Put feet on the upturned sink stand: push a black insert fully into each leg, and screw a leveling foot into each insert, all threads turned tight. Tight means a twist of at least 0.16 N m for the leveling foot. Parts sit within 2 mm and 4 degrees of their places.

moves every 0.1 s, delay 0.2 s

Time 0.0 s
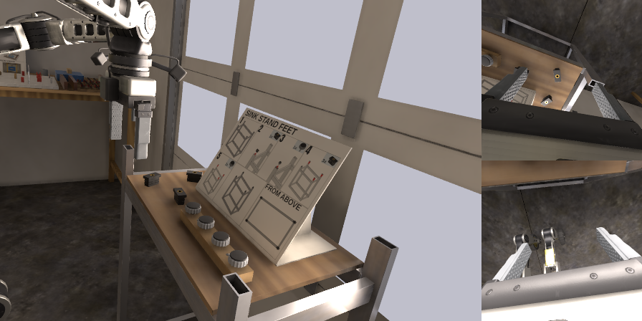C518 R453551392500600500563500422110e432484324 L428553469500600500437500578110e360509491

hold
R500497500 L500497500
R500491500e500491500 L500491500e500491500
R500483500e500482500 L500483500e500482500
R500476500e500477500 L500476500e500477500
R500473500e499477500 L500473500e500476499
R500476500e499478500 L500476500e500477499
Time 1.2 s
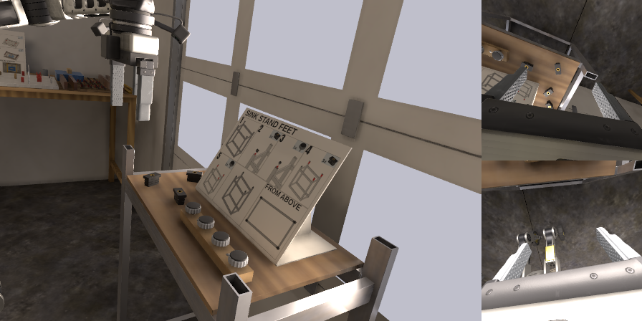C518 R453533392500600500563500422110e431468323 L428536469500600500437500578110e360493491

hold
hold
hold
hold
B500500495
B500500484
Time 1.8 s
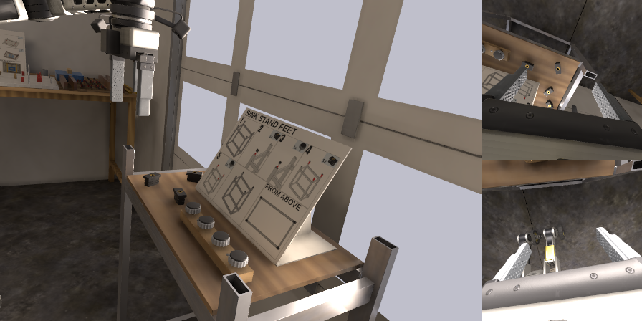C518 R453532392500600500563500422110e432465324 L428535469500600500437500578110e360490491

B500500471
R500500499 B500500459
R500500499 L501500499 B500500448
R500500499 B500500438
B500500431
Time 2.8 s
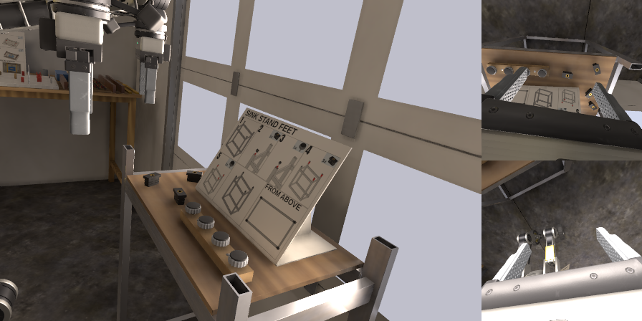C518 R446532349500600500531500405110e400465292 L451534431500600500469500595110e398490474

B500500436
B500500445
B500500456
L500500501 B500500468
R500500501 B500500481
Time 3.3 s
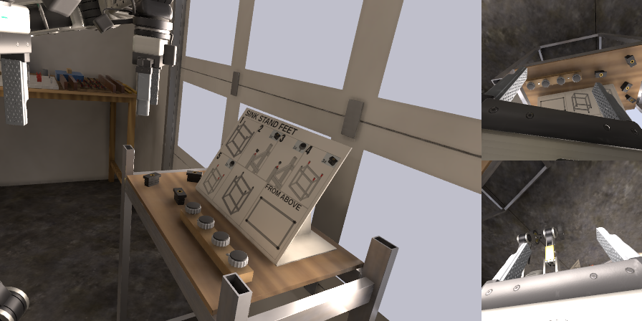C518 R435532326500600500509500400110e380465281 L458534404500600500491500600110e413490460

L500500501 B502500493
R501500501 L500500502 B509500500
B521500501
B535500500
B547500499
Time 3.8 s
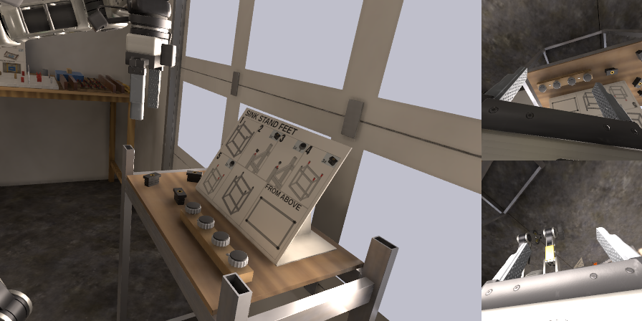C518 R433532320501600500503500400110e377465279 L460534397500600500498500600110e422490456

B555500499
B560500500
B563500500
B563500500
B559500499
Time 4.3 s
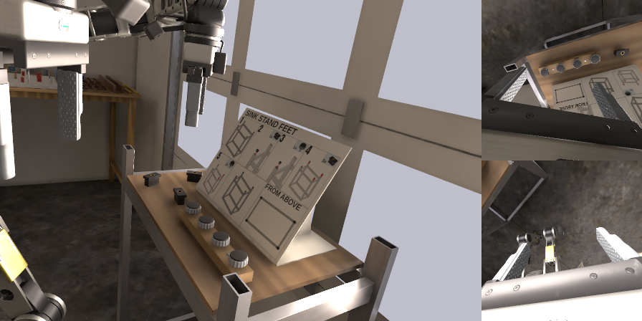C518 R458532321500600500502500400110e400465280 L485534398500600500498500600110e444490456

B552500500
B542500500
B531500500
B518500500
B506500501
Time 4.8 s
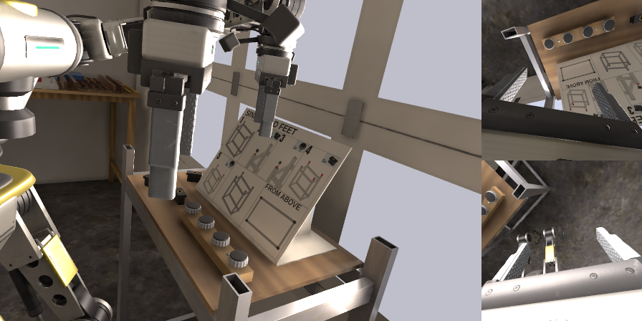C518 R488532321500600500502500400110e429465280 L515535398500600500498500600110e474490457

B500500506
B499500515
B500500525
R501501501 L501501501 B500500534
R500500501 B500500542
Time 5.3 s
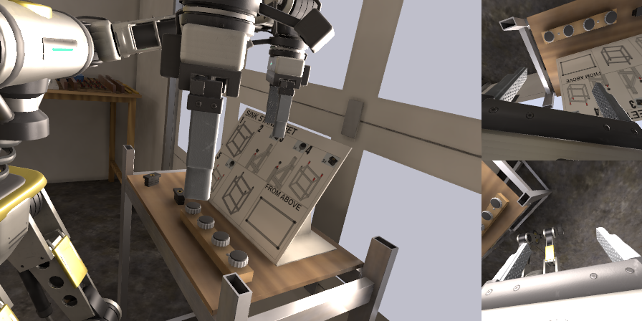C518 R493532323500600500504500400110e436465281 L519534401500600500496500600110e477490459

B500500550
R501500501 L500500501 B501500557
R501500501 B501500564
B500500569
B500500574
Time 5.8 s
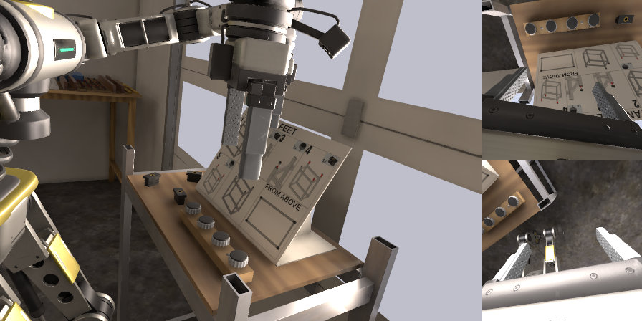C518 R504532343500600500523500403110e459465292 L515534424500600500477500597110e461490475

B500500578
R500500501 L500500501 B500500580
B500500582
B500500583
B500500583
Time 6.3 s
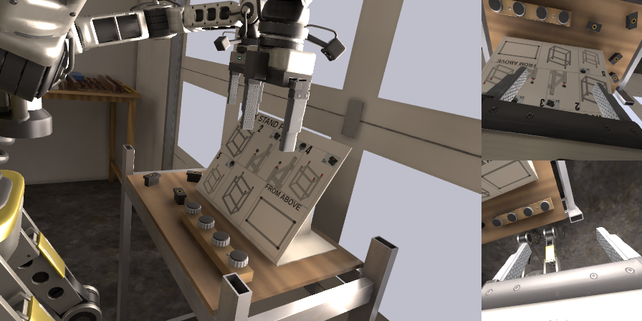C518 R513532372500600500547500412110e479465309 L502534453500600500453500588110e439490487

B500500581
B500500578
B500500574
L500500499 B500500570
B500500565
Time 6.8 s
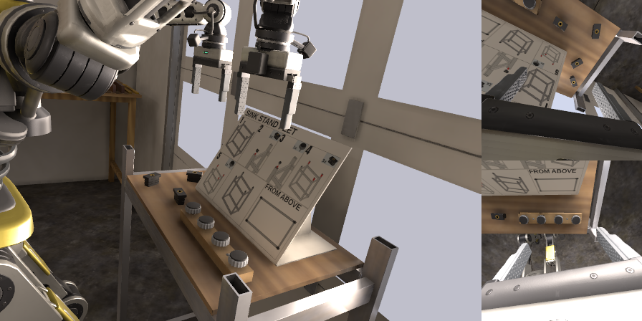C518 R512532408500600500571500430110e500464338 L478534481500600500429500570110e408490495

B500500559
R500500499 B500500552
B500500544
L501500500 B500500535
R501500499 B500500527
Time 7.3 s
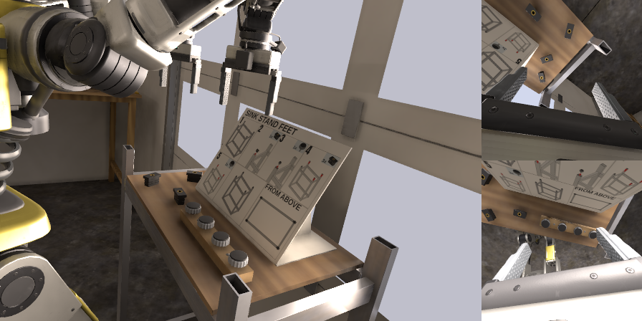C518 R504532435500600500587500450110e510465366 L452534498500600500413500550110e379490494

L501500499 B500500518
L501500499 B500500509
hold
hold
hold
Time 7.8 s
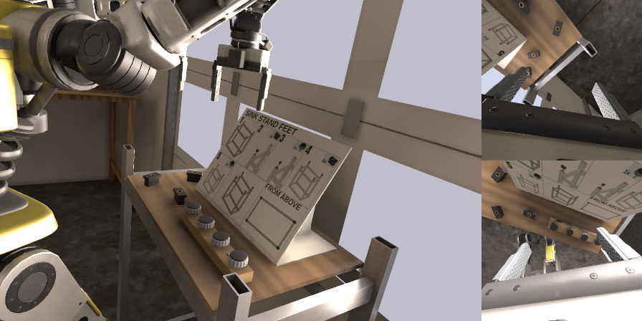C518 R500532443500600500590500457110e511465373 L445534502500600500410500544110e374490493

hold
hold
R502500499
R505500497501501500500
R508499495501503500500
R511500493501504501500e501503489
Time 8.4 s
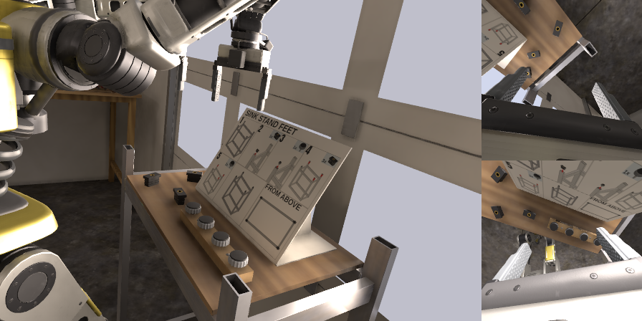C518 R501532443500600500590500456110e511465372 L445534502500600500410500544110e374490493

R515500491502505501500e501504485
R518501489503505501500e503508480
R519502486503506501500e504511478
R520504484504506502500e504514476
R519507484504507503500e505518475
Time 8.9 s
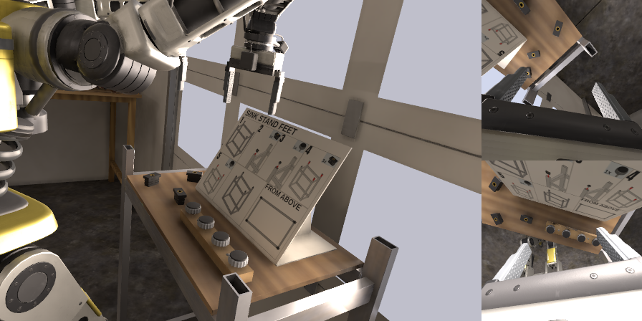C518 R509532438498600505586504449110e512468365 L445534502500600500410500544110e374490493

R518511483504506504500e505522475
R516514484504506505500e505525476
R512517486504505506500e506529478
R508521488504503507500e507532481
R503525492504501508500e508537485
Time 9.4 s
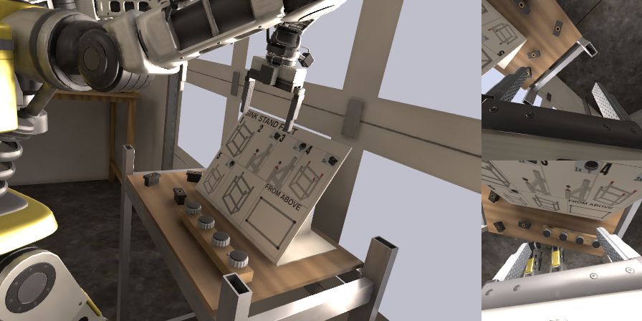C518 R518537429492599513579515440110e515479351 L445534502500600500410500544110e374490493

R497527498504500508500e508538490
R491528503504497508500e508539496
R485528509504494508500e509540503
R479528514504492508500e510540509
R474526519504490507500e509540515
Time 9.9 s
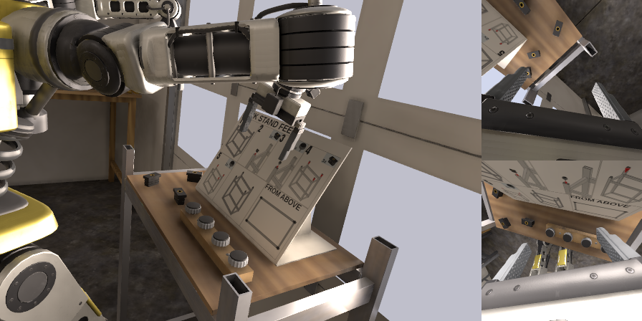C518 R517551428476595521576531443110e519498345 L445534502500600500410500544110e374490493

R470523523504488506500e509537522
R466520526503485504500e509530529
R463516528503483502500e508524535
R462513527503482500500e507518537
R462511524502481499500e505513540
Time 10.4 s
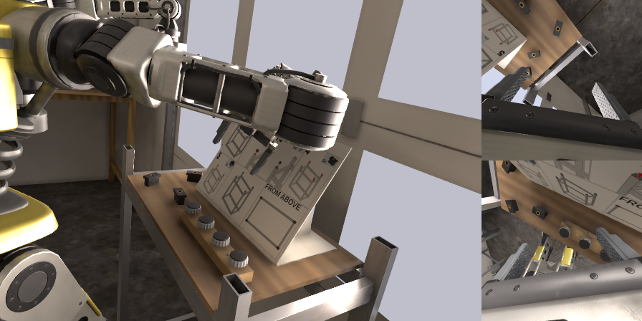C518 R501564440462590520583543464110e524518355 L445535502500600500410500544110e374490493

R463507523502481496500e504506541
R465506521502481494500e502500542
R468505518502481493500e500496541
R473503514501482491500e498490541
R478502512501483490500e497487537
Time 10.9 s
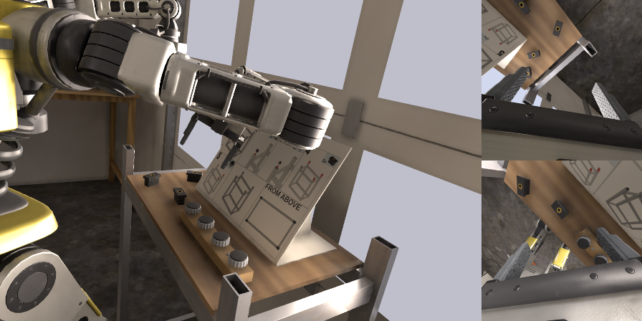C518 R481569452462592509592538497110e526524377 L445534502500600500410500544110e374490493

R482502510501484489500e496486533
R486502508501485489500e494484531
R490502507501486489500e494480527
R494501505500488489500e494480523
R497500504500490490500e494485520
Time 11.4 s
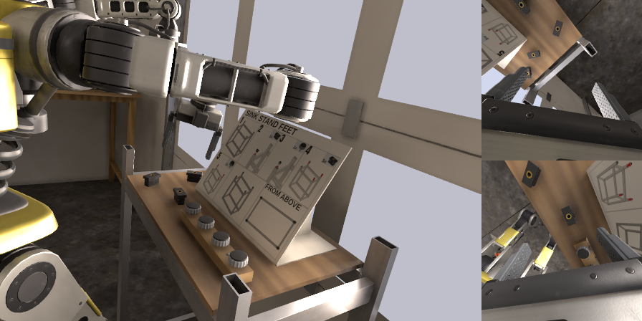C518 R471570458480598501595519526110e524517396 L445534502500600500410500544110e374490493

R498500504501492491500e494485515
R500500503501494492500e494488513
R501500503500495494500e495489510
R501500502500496496500
hold
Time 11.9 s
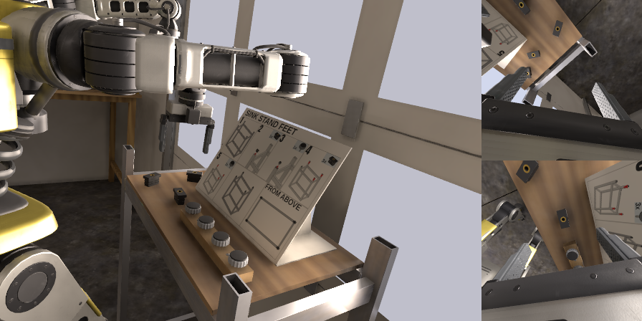C518 R470570460497600500591503541110e521509406 L445534502500600500410500544110e374490493

R500499500500500499500
hold
R500500500
hold
R500501500500500500460 L500501499500500500460
R500508500500500500460 L500510497499501501460
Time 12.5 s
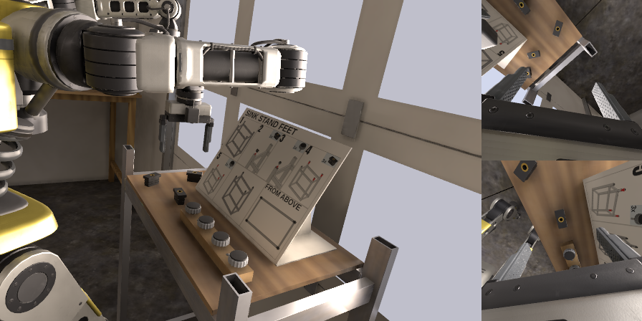C518 R470570460500600500590500544110e520506408 L445534502500600500410500544110e374490493

R500518500500500500460 L500521494497501502460
R500529500500500500476 L500534491495502503476
R500536500 L500542488493503504500
R500540500 L500547486493503504500
R500540500e496516506 L500547485493503504500
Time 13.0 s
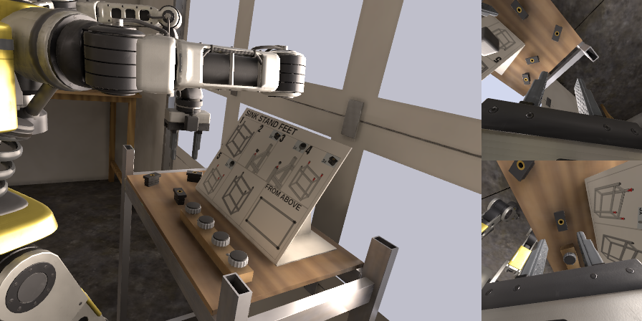C518 R470577460500600500590500544046e520510409 L445543500497600496411499545046e375494494

R500532500 L500548485493503504500
R500522500 L500548486492503505500
R500512500 L500547486492503504500
R500504500500499500500 L501547486493503504500
L500547487493502504500
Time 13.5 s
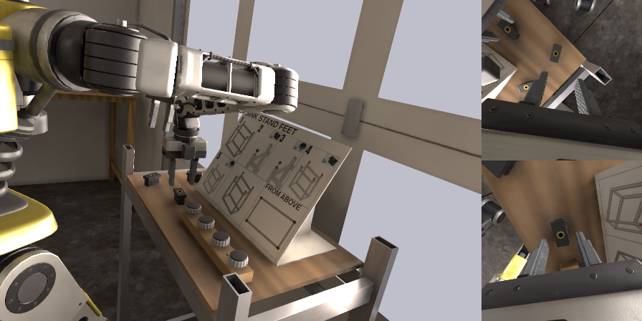C518 R470595460500600500590500544046e518518411 L445568492488598483414499550046e379509494

R500500500500500500500 L500545487493502504500
L500537489494502503500
L500527492496502502500
L500514496
L500505498
